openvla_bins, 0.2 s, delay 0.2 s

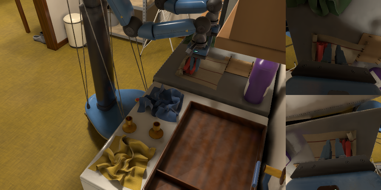R 255 -135 1175, 0 74 67, -89 -30 34, 16. L 356 -280 1331, 0 74 67, 89 31 -34, 16. Base. Camera 1610, 0 -74 -67

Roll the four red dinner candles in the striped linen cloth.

119 125 131 128 128 128 87 119 123 133 128 128 128 87 128 128 128
